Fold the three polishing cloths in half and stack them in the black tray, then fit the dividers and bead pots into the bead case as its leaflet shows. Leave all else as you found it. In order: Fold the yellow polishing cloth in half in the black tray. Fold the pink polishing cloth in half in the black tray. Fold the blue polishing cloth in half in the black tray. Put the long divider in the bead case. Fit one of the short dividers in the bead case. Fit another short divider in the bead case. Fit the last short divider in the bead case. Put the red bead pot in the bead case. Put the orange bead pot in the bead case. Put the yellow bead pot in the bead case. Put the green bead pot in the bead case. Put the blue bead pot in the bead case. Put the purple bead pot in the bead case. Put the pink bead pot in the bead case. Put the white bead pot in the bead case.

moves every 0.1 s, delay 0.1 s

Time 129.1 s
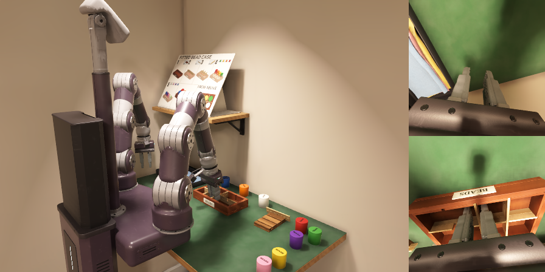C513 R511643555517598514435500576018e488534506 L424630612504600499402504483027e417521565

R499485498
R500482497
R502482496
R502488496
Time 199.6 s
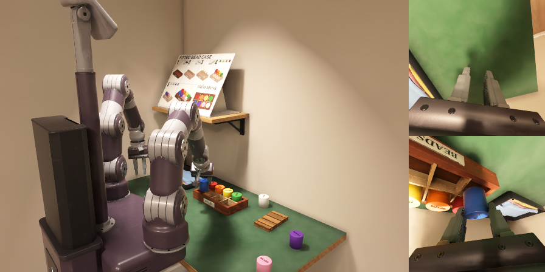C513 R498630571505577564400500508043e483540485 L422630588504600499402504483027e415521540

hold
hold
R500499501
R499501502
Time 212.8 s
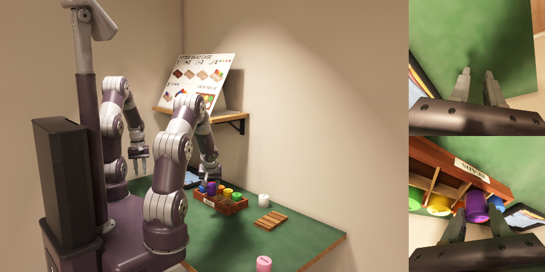C513 R506632560505585553400500508043e488534485 L422630588504600499402504483027e415523539

R500512498
R500510498
R500507498
hold
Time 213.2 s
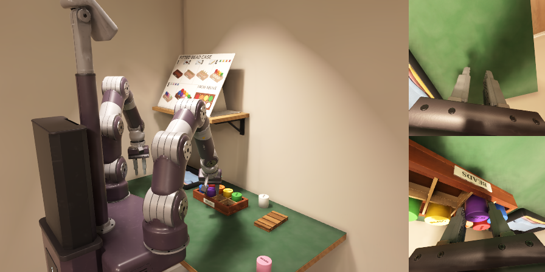C513 R506637560505585553400500508043e488538486 L422630588504600499402504483027e415523539

R500500499
hold
hold
R500499499500500500506
hold
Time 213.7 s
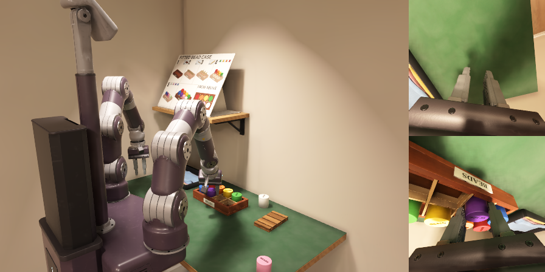C513 R506638560505585553400500508047e489539486 L422630588504600499402504483027e415523539

hold
R499497498
R499495498
R500490498
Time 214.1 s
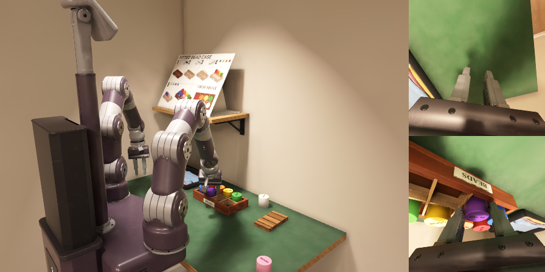C513 R506637560505585553400500508049e488538486 L422630588504600499402504483027e415523539

R500487497
R500485496
R500486495
R500491496
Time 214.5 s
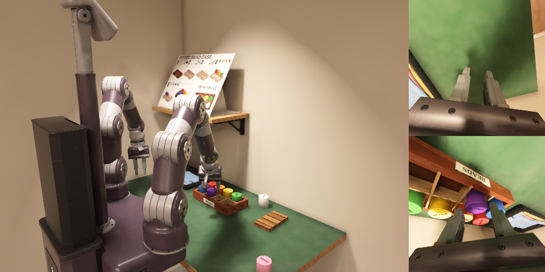C513 R506632559505585553400501508049e488535484 L422630588504600499402504483027e415523539

R500496498
hold
hold
R504498490500501500503e502496496
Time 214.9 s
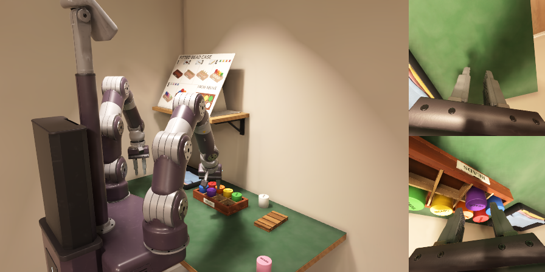C513 R506631559505585553400500509049e488533483 L422630588504600499402504483027e415523539

R508497481500503500508e502494489
R514496470500506500500e503492481
R518497462500508500500
R523497457500508500500
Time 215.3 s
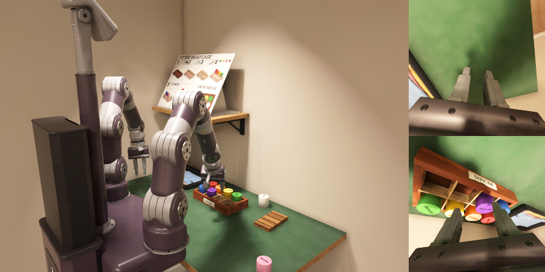C513 R510630550508585553401500514057e488531479 L422630588504600499402504483027e415523539

R525498454500508500500
R527499453500509500500
R529499452499509500503
R530500451499509500500
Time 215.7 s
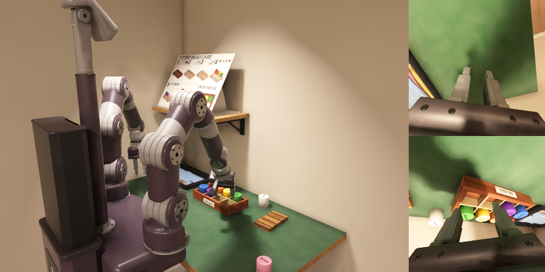C513 R521629532514584552403500526057e488529465 L422630588504600499402504483027e415523539

R529500451499509500500e501497476
R529500450499509500500e502495482
R528499450499509500500e506491485 Le500499501
R524500450499509500500e506490486 Le500501500
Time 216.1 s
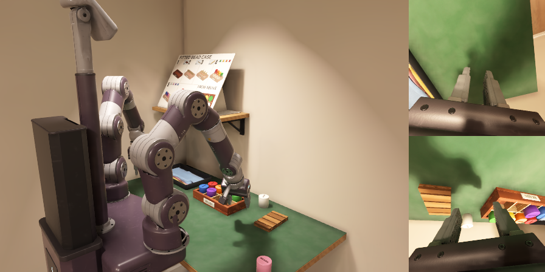C513 R534629512520584550407499537060e489528455 L422630587504600499402504483027e415523539

R521500449499509500503
R515500447499508500500
R510499445499507500500
R506499444499507500500
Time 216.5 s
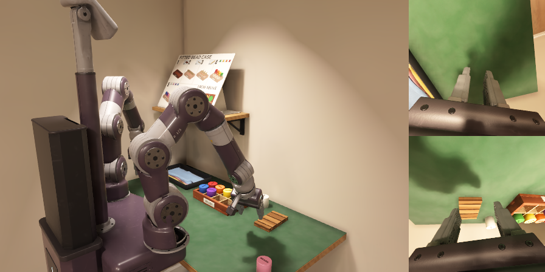C513 R542629491525585547412499548063e489526448 L422630588504600499402504483027e415523539

R504500444499507500500
R503501444499507500500
R503501445499507500500
R502503447499507500500
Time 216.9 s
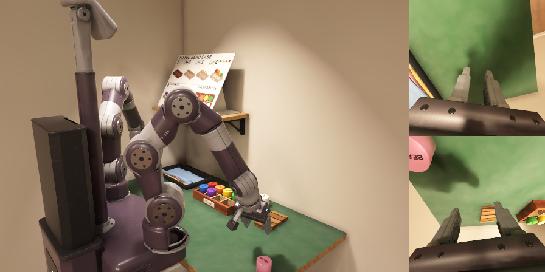C513 R544629468530584545417500556063e486525441 L422630587504600499402504483027e415523539

R499505450499506500500
R497508454499505500500
R495509458499504500500
R495509468
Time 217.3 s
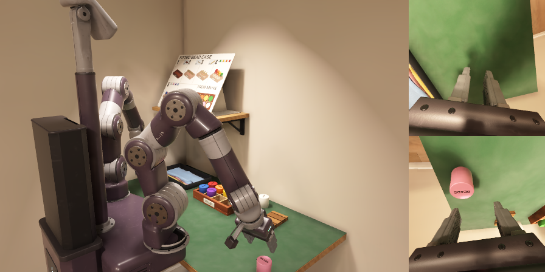C513 R543631448533584542422500562063e486526436 L422630587504600499402504483027e415523539

R496507478499502501500
R498504488
hold
R500500499500500500500
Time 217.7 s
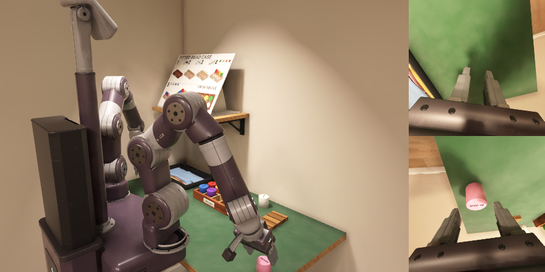C513 R542633440534585541423500564063e488528433 L422629587504600499402504483027e415523539

hold
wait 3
R500500501
hold
hold
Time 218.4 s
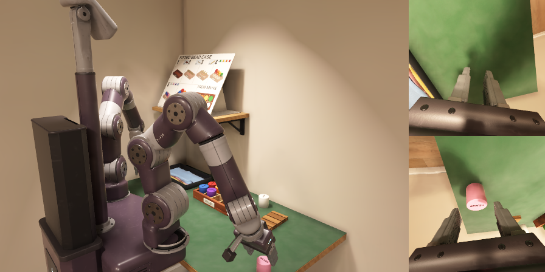C513 R542633440534585541423500564063e489528433 L422629587504600499402504483027e415523539

hold
R501504501500500500497
R501509502
R502513502500500500497e513506495
R503515502e516506493
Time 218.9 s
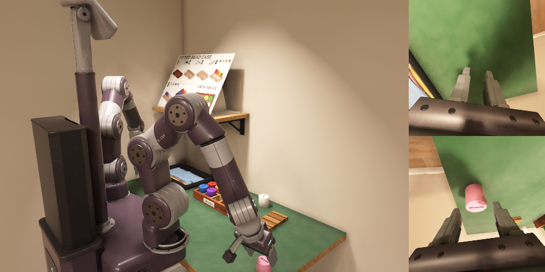C513 R543635441534585541423500564060e490529432 L422630587504600499402504483027e415523539

R502513502500500500497e515505495
R501510502e510504497
Re506501498 Le500501500
hold
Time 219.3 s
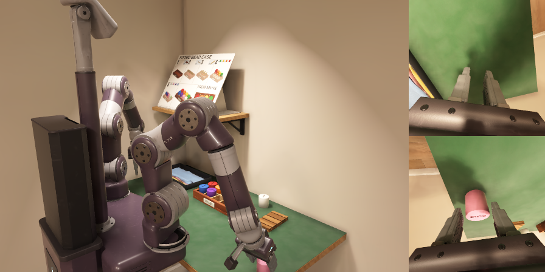C513 R544641442534585541423500564054e496531430 L422629587504600499402504483027e415522539

hold
R500500500500500500497
R500500500
R500500500500500500497
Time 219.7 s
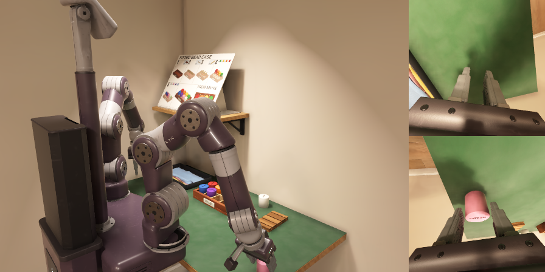C513 R544641442534585541423500564051e497531430 L422629587504600499402504483027e415523539

hold
R500499500500500500497
hold
R499499500500500500497
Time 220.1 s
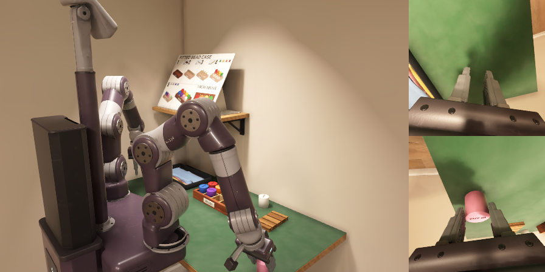C513 R544641442534585541423500564045e497531430 L422629587504600499402504483027e415523539

hold
R500500499500500500497
hold
R500500499500500500497
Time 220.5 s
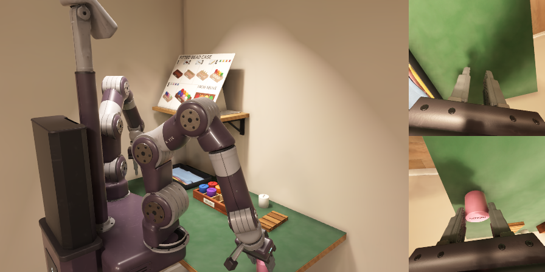C513 R544641442534585541423500564043e497531430 L422629587504600499402504483027e415523539

R500500500
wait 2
R500494501
R501487504
R502481511500499500500
R502478520500498500500
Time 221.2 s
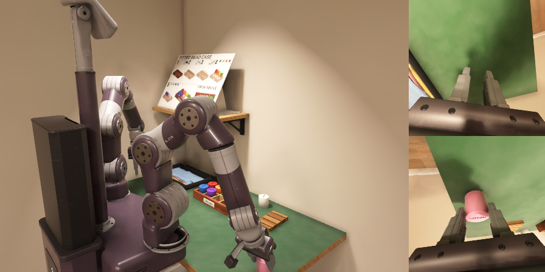C513 R544639443534585541423500564043e495529431 L422629587504600499402504483027e415523539

R503479529500496500500
R502483537500495499500
R500488543500494500500
R498492547500493500500
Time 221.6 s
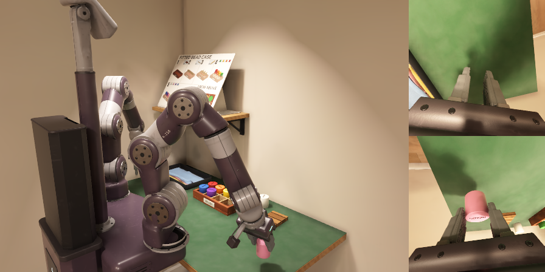C513 R545631454532585542420500560043e490525437 L422629587504600499402504483027e415523539

R496495549501492500500
R495496549501492500500
R494497550501492500500
R494498551501492499500
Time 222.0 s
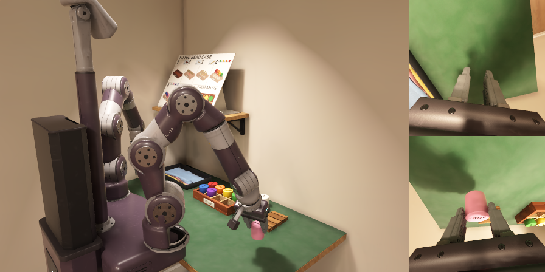C513 R543629474527585545414500552043e488524442 L422630587504600499402504483027e415523539

R493498550501492499500
R492498549501491500500
R489498548501491500500
R486499547501491500500
